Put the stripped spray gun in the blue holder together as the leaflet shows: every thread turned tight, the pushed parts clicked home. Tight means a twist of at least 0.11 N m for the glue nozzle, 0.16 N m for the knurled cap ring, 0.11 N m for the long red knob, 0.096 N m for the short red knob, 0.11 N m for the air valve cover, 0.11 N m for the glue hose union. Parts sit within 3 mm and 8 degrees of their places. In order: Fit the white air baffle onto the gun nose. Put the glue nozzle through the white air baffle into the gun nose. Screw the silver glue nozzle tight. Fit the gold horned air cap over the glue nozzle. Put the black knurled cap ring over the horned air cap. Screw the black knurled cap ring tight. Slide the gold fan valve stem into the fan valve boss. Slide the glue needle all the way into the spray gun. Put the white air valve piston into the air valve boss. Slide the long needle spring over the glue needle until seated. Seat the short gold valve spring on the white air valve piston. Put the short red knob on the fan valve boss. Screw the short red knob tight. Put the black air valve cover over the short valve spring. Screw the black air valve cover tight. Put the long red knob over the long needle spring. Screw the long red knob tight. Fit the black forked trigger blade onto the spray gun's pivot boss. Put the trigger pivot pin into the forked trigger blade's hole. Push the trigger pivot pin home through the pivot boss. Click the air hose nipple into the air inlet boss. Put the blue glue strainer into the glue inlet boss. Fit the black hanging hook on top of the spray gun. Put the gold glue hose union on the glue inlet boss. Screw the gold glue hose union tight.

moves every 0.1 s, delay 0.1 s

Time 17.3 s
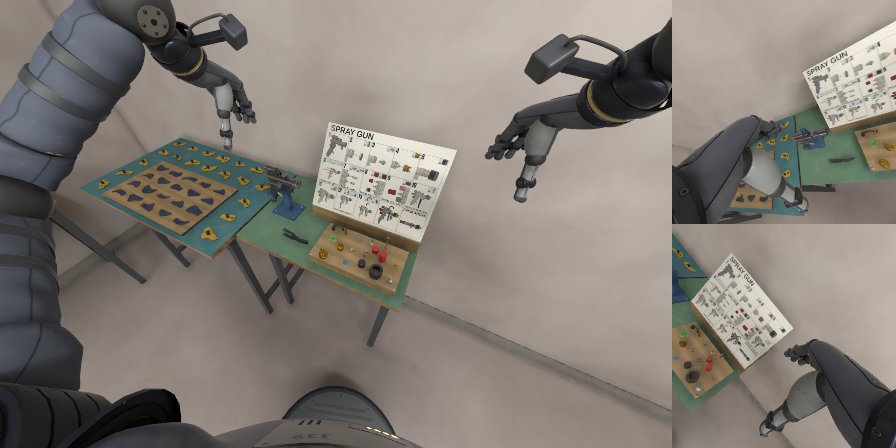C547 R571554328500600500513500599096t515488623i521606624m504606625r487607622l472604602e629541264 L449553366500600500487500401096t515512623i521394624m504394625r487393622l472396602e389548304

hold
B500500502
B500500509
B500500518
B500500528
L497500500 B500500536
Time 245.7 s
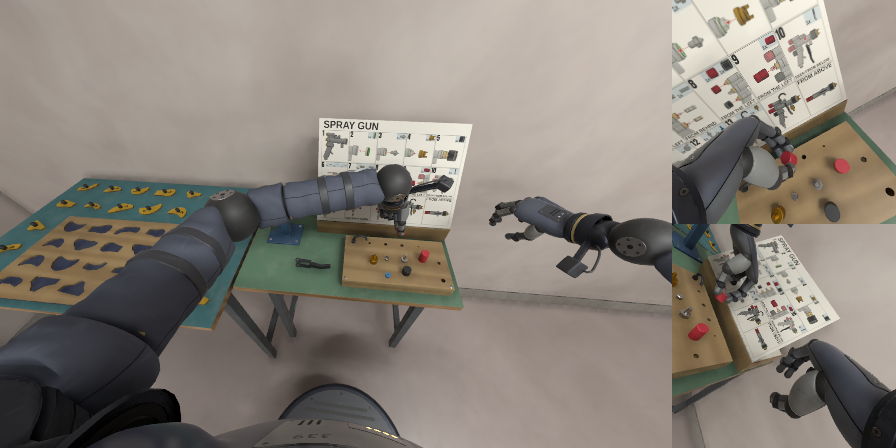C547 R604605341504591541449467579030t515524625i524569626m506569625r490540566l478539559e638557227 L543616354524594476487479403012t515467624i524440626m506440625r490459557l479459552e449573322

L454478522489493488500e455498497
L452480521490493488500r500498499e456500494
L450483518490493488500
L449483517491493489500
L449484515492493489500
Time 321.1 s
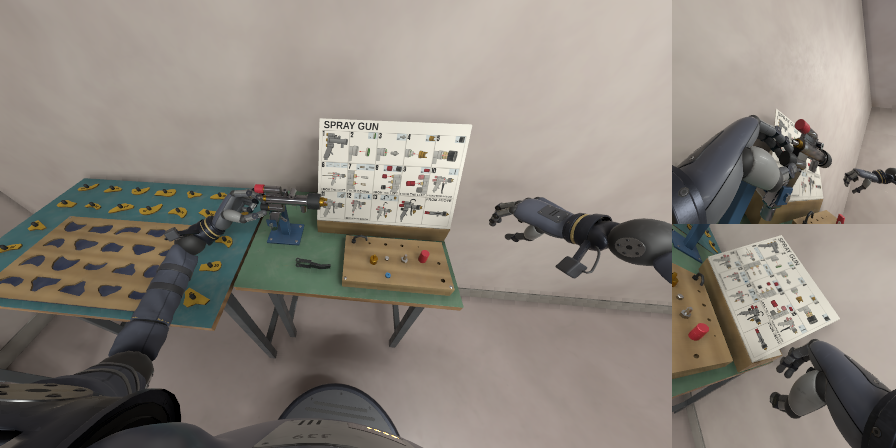C547 R604605341504591541449467579030t515524625i524569626m506569625r490540566l478539559e638557228 L452600357600500491493561421015t517469624i524439625m505439625r490459557l478459552e403620266

Lt500501500i500499500m500499500l500501501
Lt500502500i500498500m500498500
L500500501t500503500i500497500m500497500
Lt500503500i500497500m500496500
Lt500503500m500497500
Lt500501500m500498500r500501501
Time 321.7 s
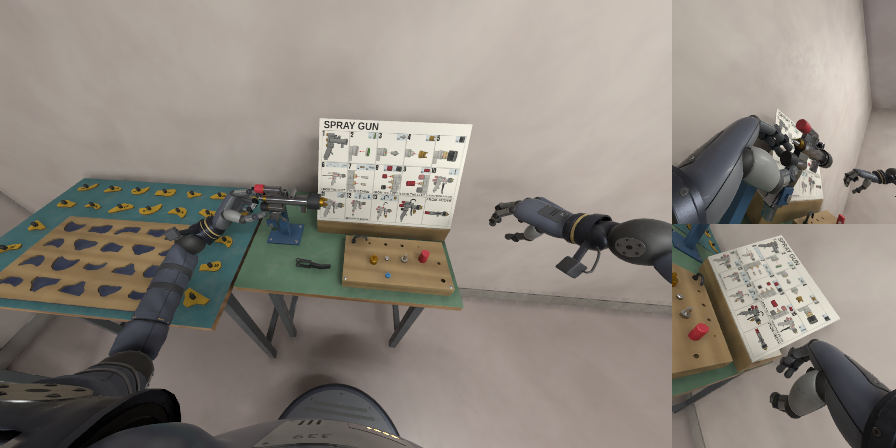C547 R604605341504591541449467579030t515524625i524569626m506569625r490540566l478539559e638557228 L452601357600500491493561421023t517473624i524435625m505435626r491459557l478460553e403620266

L500500499495501500500t499500500i500498500m500497500r499501502l500500503
L500500499474501502500t499500500m501498500r499501506
L499499500453500504500t498501500i499498500r499500504
L499498499445500505500r500500503l500500502e433443489
L501499499445500505500t499497501i499503501m500505500r500500504l501501504
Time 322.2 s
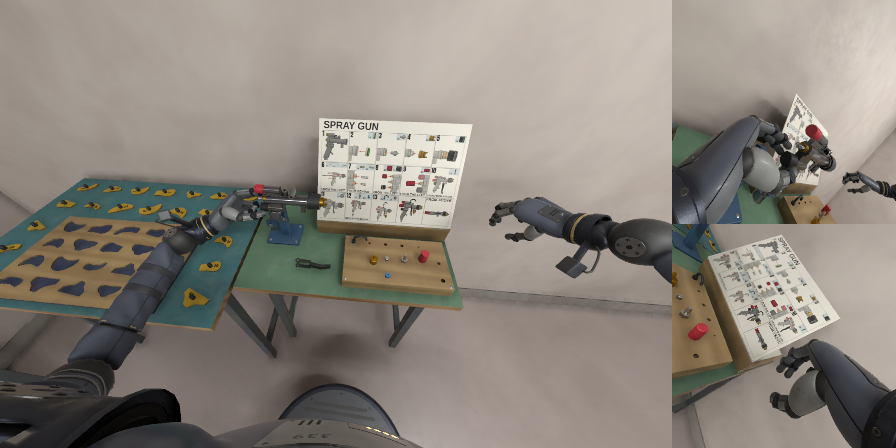C547 R604605341504591541449467579030t515524625i524569626m506569625r490540566l478539559e638557228 L452600357600499490490517402026t516474624i524432625m506432626r490460562l478460555e392613261

L501500500447500505500r500500504
L500499501449500505500t500496500i500505500m500506500
L498499501450499505500t500494500i500507500m500506500
L497500500450499505500t500494500i500507500m500501500
L498500500469499503500t500499500i500506500
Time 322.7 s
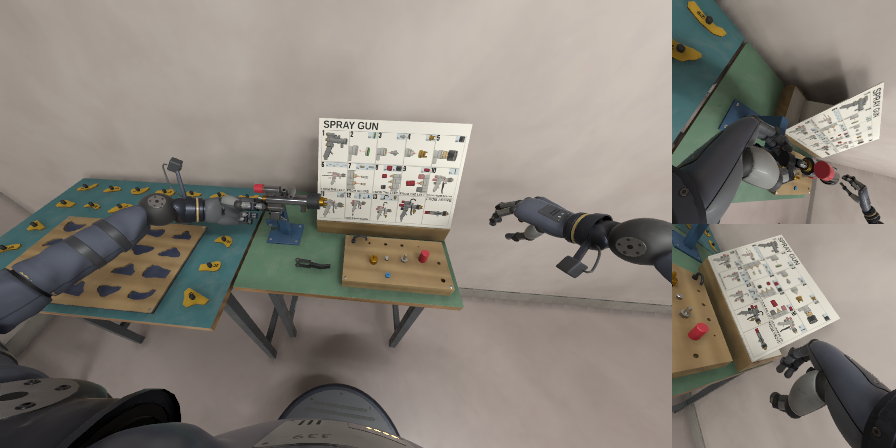C547 R604605341504591541449467580030t515524625i524569626m506569625r490540566l478539559e638557227 L452600357600499491493428431017t514470625i524438626m506438627r490460566l479461559e370578269

L500500500508500500500t501491497i499505498m500507497
L500500500538501497500t503483494i499508496m500511495r500500497l500500498
L500499499548500496500t503479493i498508496m500511496l501500497
L500499500549500495500t502477492i498511496m499511495r500500497
L499500500550499495500t501476491i498512495m499512494r500500497l501499497
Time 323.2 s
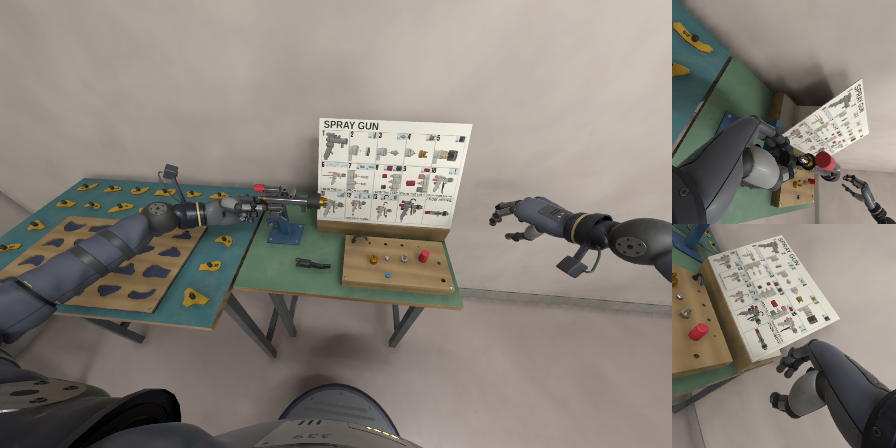C547 R604605341504591541449467579030t515524625i524569626m506569625r490540566l478539559e638557228 L452600357599500490491458410014t516469624i524439626m506439626r490460563l479461557e371582267

L498500500553499495500i498513495m499513494r500500497e548575485
L498501501555499495500m500512495r500500497l500500498
L498501501557499494500r500500497l500500498
L499501501543499495500
L499501501519500498500r500499498l500499498
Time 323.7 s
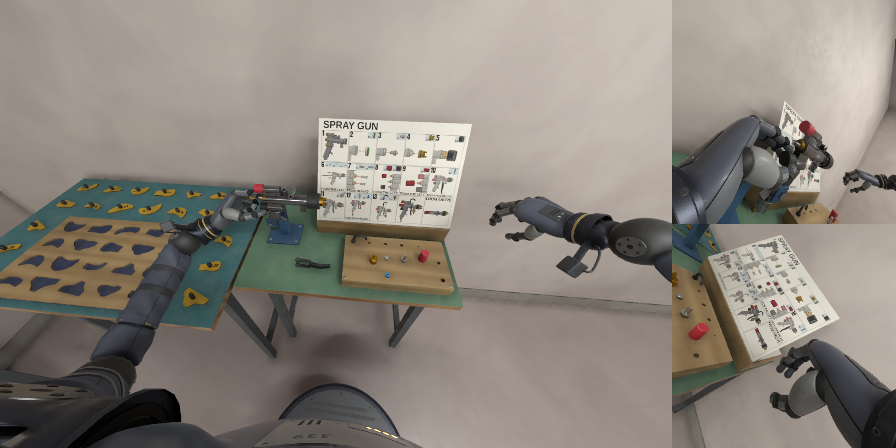C547 R604605341504591541449467579030t515524625i524569626m506569625r490540566l478539559e637557228 L452600357600500491493554416014t516469624i524440625m506440625r490460559l479460554e397617263

hold
hold
L499500500500500500500t500476491r499499499l500499499
hold
hold
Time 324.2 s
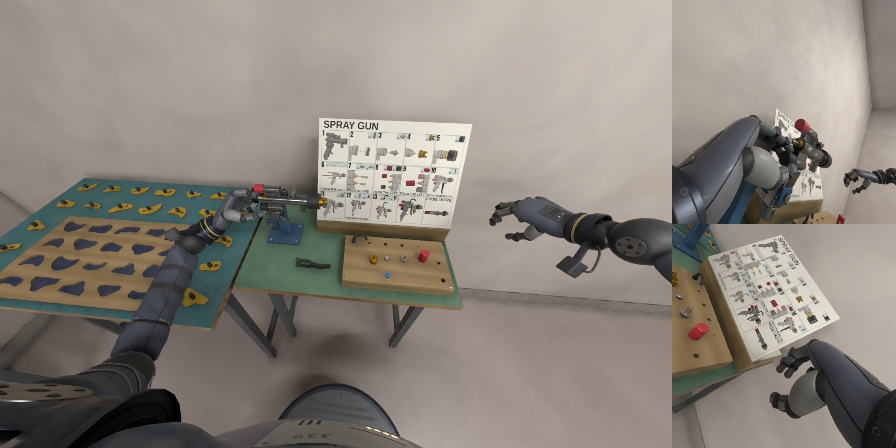C547 R604605341504591541449467579030t515524625i524569626m506569625r490540566l478539559e638557228 L452600357600500492494561421014t516469624i524440625m506440626r490459557l478459552e403620265

Lr500499499
hold
Lt499486496i499507498m500507497
L499500501t500499500i500501500m500501500r500501500
L498500501t500501500i500499500m500499500
Lt500502500i500497500m500497500
Lt500503499i500496499m500496499
Lt499505499i499494499m500493499r500500502l500501501
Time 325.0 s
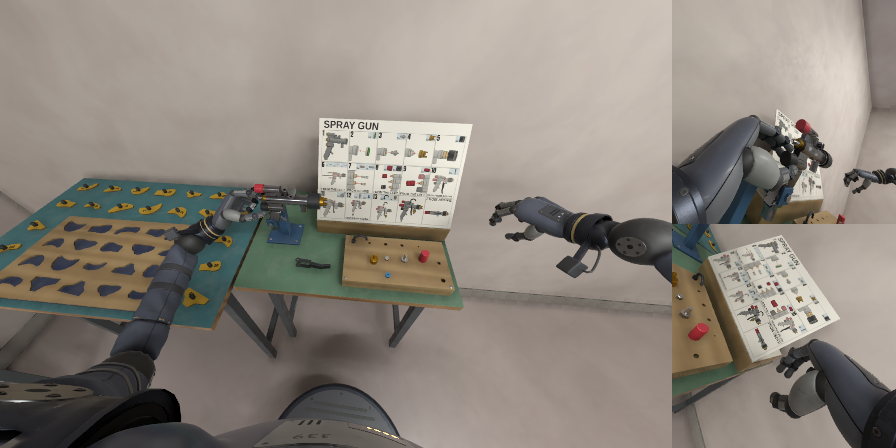C547 R604605341504591541449467579030t515524625i524569626m506569625r490540566l478539559e638557228 L451600357600500491493561421019t516471625i525437626m506437626r490459557l478458551e403620266

Li499495500m500495500r500501505l501502503
Lt499502500r500501505l501502505
L501500500489501501500l500500504
L500500500466501503500t499499500r500500502l500500502
L500499500450500504500r500500502l500500502e441459482
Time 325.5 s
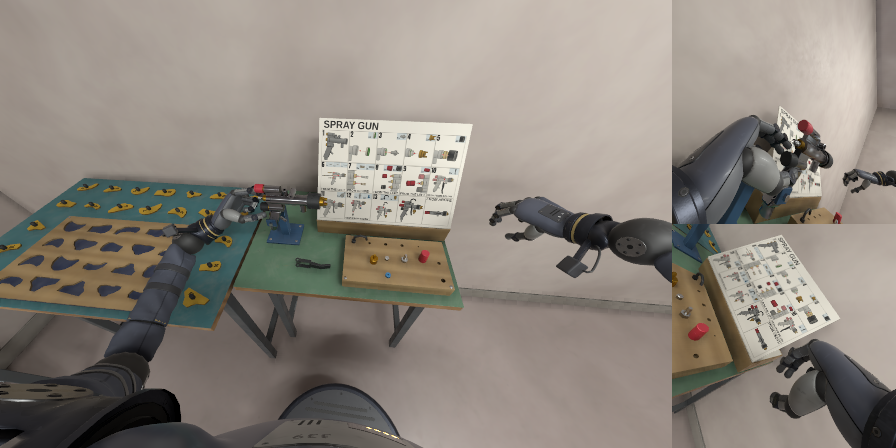C547 R604605341504591541449467580030t515524625i524569626m506569625r490540566l478539559e638557227 L452600357600500490492549413029t515475624i524432625m506432626r490460562l478460556e402619265

L500498499445500505500r500500502
L501499499446500505500t500496500i500505500m500506499r500500503l500501503
L501500500448500505500
L499500501449500505500i500505500m500505500
L498500501450499505500t500497500i500505500m500504500
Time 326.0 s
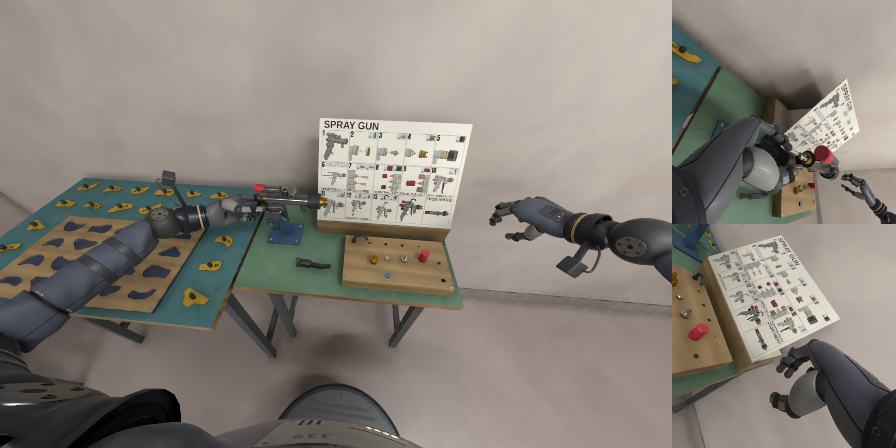C547 R605605341504591541449467579030t515524625i524569626m506569625r490540566l478539559e638557228 L452600357599499489490453412020t515472624i524436625m506437625r490460565l478461559e373588265

L498500500451499505500t500501500i500505500m500499500
L498500500480499503500i500505500
L499500500520500499500t501495499i499503499m500504499
L501500498543501496500t501486496i499506497m500509497r500499498l501499498
L501499499548500495500t502478493i498509496m499512496r500500497
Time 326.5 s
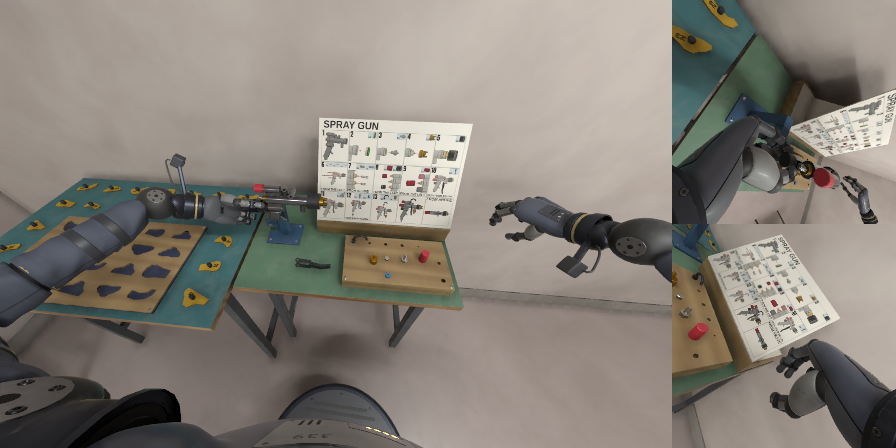C547 R604605341504591541449467580030t515524625i524569626m506569625r490540566l478539559e638557227 L452600357600500490493432427017t516471624i524440626m506438625r490460566l478461560e370577271

L500500500549500495500t501478492i498512495m499512495l501499497
L500500500552499495500i498512496r500500497
L499501500554499495500t500479493r500500497l500500498e554576487
L498501500556499494500r500500497l500500498
L499502501555499494500r500500497l500500498e564548516
